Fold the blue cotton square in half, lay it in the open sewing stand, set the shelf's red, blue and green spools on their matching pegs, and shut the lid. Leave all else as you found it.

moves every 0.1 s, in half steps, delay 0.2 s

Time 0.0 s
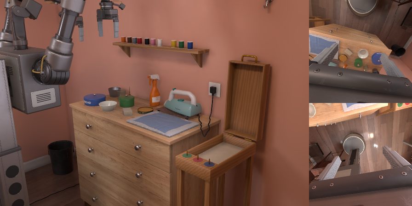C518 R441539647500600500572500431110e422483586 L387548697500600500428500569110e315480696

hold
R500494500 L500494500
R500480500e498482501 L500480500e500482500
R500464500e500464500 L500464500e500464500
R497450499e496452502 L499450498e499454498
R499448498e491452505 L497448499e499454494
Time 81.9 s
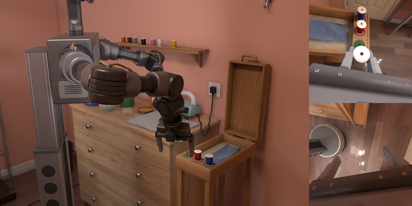C518 R517637519511596526592500462110e466556461 L529661609542571444420500440032e497580706

L529512462
L521514475e506506465
L510518485
L503522494
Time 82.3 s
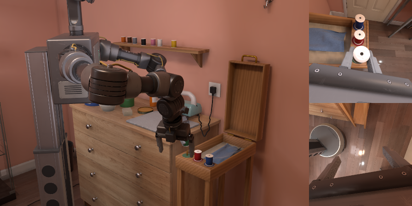C518 R517637519511596526592500462110e466556461 L536663600542571443420500440032e499583696

L502526499
L500526500
L498526501
L498526501
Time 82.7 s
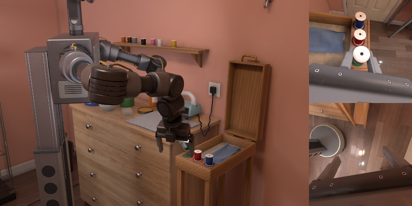C518 R517637519511596526592500462110e466556461 L537668598543571443420500440032e499585692

L501526502
L501524502
L500522500
L498514501
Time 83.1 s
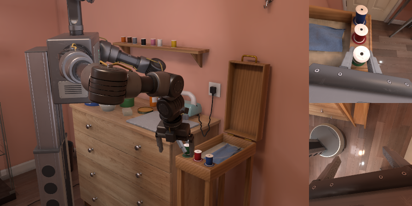C518 R517637519511596526592500462110e466556461 L537673598543570443420500440032e498589691

hold
hold
L498500501500500500517
hold
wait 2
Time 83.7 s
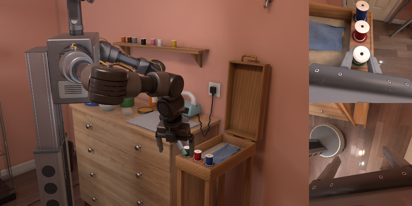C518 R517637519511596526592500462110e466556461 L537676598543570443420500440032e497591690

hold
hold
L501498502
L495484507
L488464516
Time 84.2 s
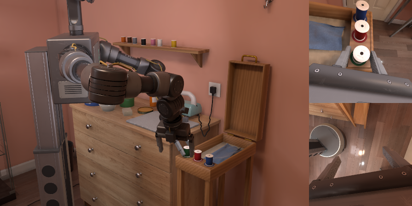C518 R517637519511596526592500462110e466556461 L537676598543570443420500440049e497591690

L482436530
L482412539501504502500
L503392544505508502500e515402549
L526382540507512501500e515386537
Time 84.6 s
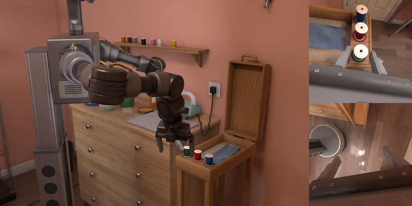C518 R517637519511596526592500462110e466556461 L535669602543570443420500440049e498586696

L547380541509516500500e511384528
L558384539511516499500e505386522
L564386543512516498500
L569386545513514495481
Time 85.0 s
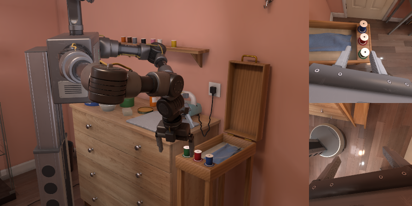C518 R517637519511596526592500462110e466556461 L537649609539572443416502445049e500565705

L569392549513512491500
L572392550514512488500
L574394553512510484500
L573396556511506483500
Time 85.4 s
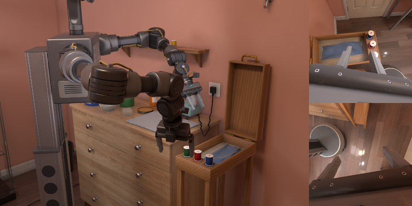C518 R517637519511596526592500462110e466556461 L552623620536576446411511456038e500545708

L574398562509504479500
L574398567507502476500
L574402574505498472500e476454522
L572404579505494470500
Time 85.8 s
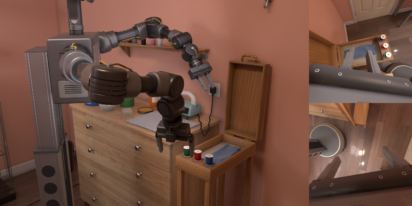C518 R517637519511596526592500462110e466556461 L568602631542576450411525462030e496532710

L573406586501488468500
L575410589499484464500
L579418592495480462500
L585426591494478463500
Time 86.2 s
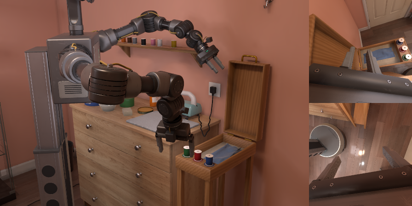C518 R517637519511596526592500462110e466556461 L583582647559567454419544460030e491524715

L583444571494480472500
L581458550494484480500
L567474523497490490500
L547486507498494496500
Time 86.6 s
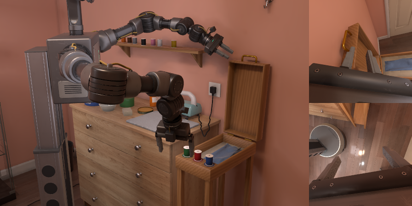C518 R517637519511596526592500462110e466556461 L600567665579549462438559448030e489526720

L521494498499498498500
L506500499
hold
hold
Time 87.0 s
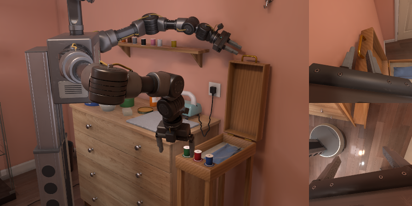C518 R517637519511596526592500462110e466556461 L610563668582544465444561444030e493528714

hold
hold
hold
L499500498
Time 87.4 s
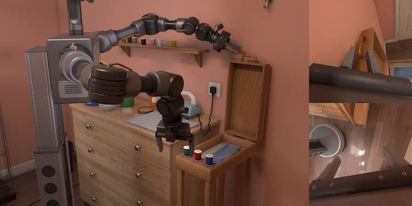C518 R517637519511596526592500462110e466556461 L610563668583544465444561444030e493528714

hold
hold
hold
L515506494
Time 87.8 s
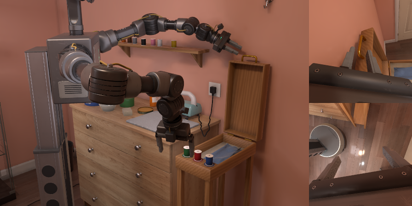C518 R517637519511596526592500462110e466556461 L610563668583544465444561444030e493528714

L530514488
L541520483
L544522481
L539520484
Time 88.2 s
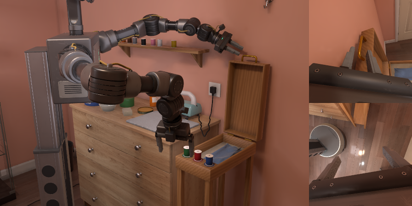C518 R517637519511596526592500462110e466556461 L613564667583544465444561444030e495530710

L530516488501498497500
L523512492
L519510492
L512506496500500500500
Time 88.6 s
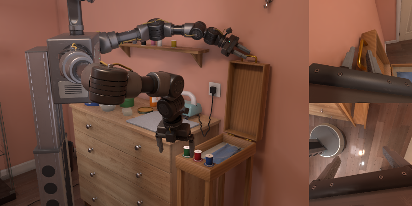C518 R517637519511596526592500462110e466556461 L621568663583544465444561444030e501535700

hold
hold
L500498500500500500477
hold
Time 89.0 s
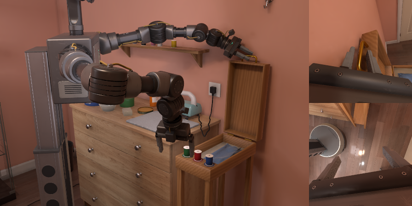C518 R517637519511596526592500462110e466556461 L624570662583544465444562444030e502538695

hold
hold
hold
hold
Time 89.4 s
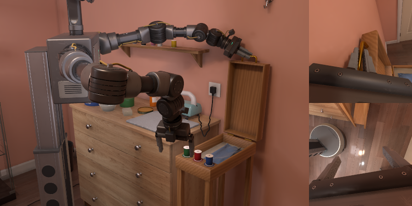C518 R517637519511596526592500462110e466556461 L624570662583544465444562444010e502538694

L501498502500500500496
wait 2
L483496484
L460494464
L434494436498502501500
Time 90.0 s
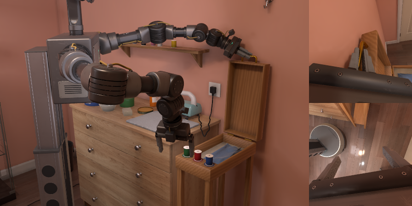C518 R517637519511596526592500462110e466556461 L624570662583544466444562444010e502538695

L414498417497502504500
L404506406e482464526
L406514405497502504500e488470511
L409522406496502505500e495480498
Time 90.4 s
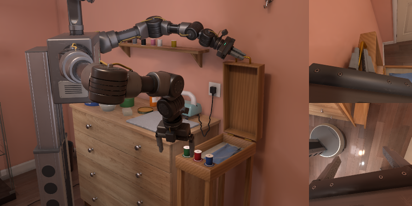C518 R517637519511596526592500462110e466556461 L610569649583544466445561444010e498531703

L410530408496500505500
L411540410
L411548410497500504500
L413556410496500505504
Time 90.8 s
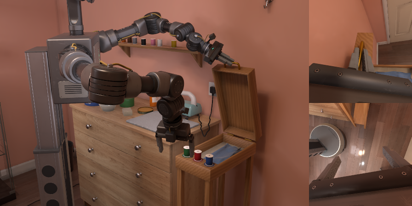C518 R517637519511596526592500462110e466556461 L591574630582546465443559443010e497526704

L418562415
L422572417496500502500
L425578420496500502500e522536436
L430586424497500504505e521542430
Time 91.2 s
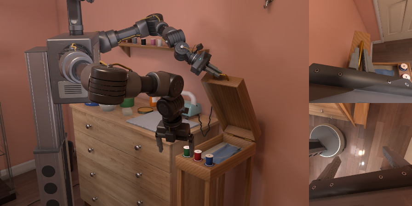C518 R517637519511596526592500462110e466556461 L573585612581547465442557442010e499528696

L431592426497498504492e520552423
L436598432496498502500
L441602436496498502500
L445606441496498502500
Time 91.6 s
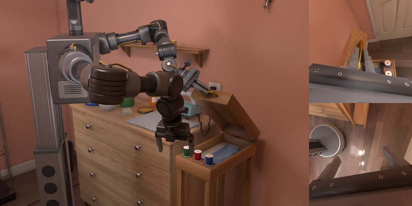C518 R517637519511596526592500462110e466556461 L557602597580548464440555442010e504536683

L452610444496498502500
L457614450495498503500
L460618456
L466620462496498502504
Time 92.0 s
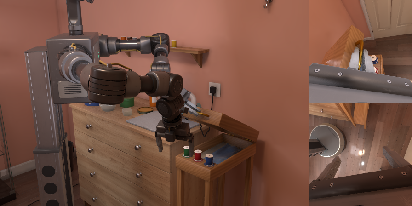C518 R517637519511596526592500462110e466556461 L546624585579549463439553441010e506553669

L470622466496498502500e482594458
L480610475e479604482
L483598482496498502500e476600493
L490576490e477576494
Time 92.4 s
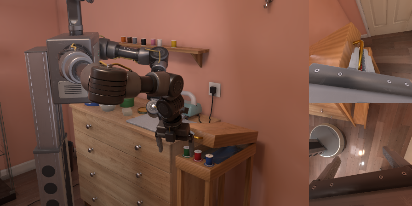C518 R517637519511596526592500462110e466556461 L538649578578550463438551440010e503569658

L494562492496498502500e479560495
L496544497e483548498
L497534499e485542501
L498526501e488532502
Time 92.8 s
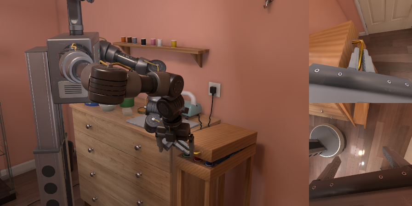C518 R517637519511596526592500462110e466556461 L536665575577551462438550439010e499586656

L498522501e489526501
L500514500e491522500
L500512500e490520503
L501510502e492518502
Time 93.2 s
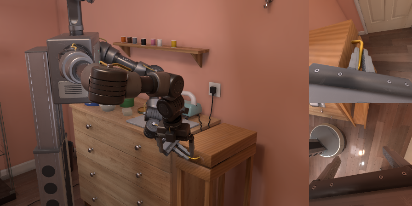C518 R517637519511596526592500462110e466556461 L536670574577551462438549439010e496593656

L501510502497498499500e492516502
L501506502
hold
hold
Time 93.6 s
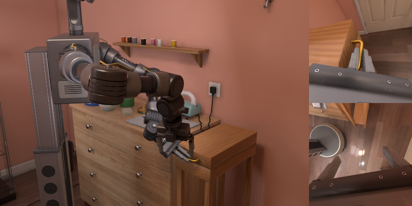C518 R517637519511596526592500462110e466556461 L535672574577551462438549439010e494597657

hold
L500500500500500500500
hold
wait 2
L500500500500500500500
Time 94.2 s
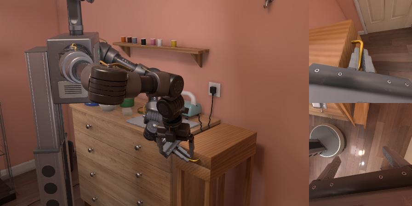C518 R517637519511596526592500462110e466556461 L535672574577551462437549439010e494597657

hold
hold
hold
L500500500500500500514
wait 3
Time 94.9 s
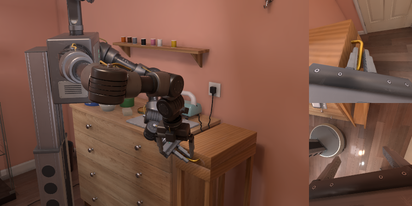C518 R517637519511596526592500462110e466556461 L535672574577551461437549440022e495597657

L495496503500498500500
L482488512499496498500
L466476521500496500500
L450454529503494501500
L446432534508490502540
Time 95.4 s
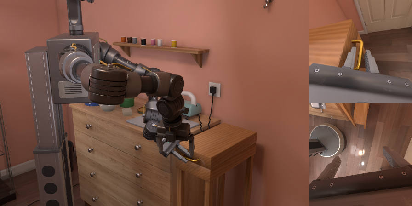C518 R517637519511596526592500462110e466556461 L534671575577551462438549439024e495596658

L458420527514488506540
L477422521515488508540
L490442519511492508540
L492462515506496503540
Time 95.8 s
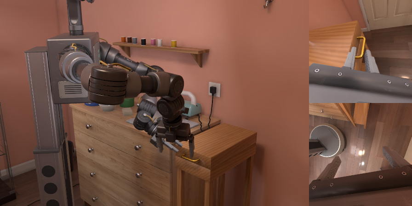C518 R517637519511596526592500462110e466556461 L524659581578554469440551438029e496597667

L495482507503498501540
L498494501502498499538
hold
L500498500500500500500
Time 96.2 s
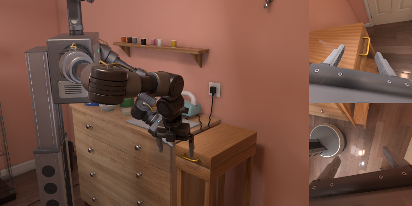C518 R517637519511596526592500462110e466556461 L522650584577559475441552439087e491606673

hold
L501500502
hold
hold
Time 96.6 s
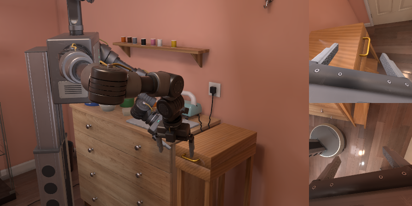C518 R517637519511596526592500462110e466556461 L522650584577559476441552439110e490607673

hold
hold
hold
hold
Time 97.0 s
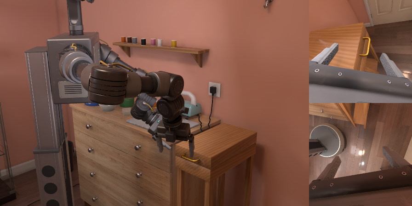C518 R517637519511596526592500462110e466556461 L522650584577559476441552439110e490607673

hold
hold
hold
hold
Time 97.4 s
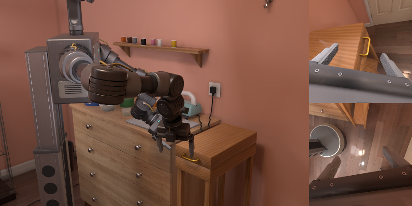C518 R517637519511596526592500462110e466556461 L522650584577559476441552439110e491607673

done
